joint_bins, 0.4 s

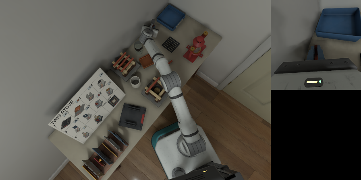R joints 3 56 55 128 -38 80, 901 -145 21, 58 -51 -64, -72 -69 -10, 10. Torso joints 302. Camera 142 218 1340, 28 -4 -96, -42 -90 -9

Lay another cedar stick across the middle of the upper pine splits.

128 105 141 135 121 123 16 128
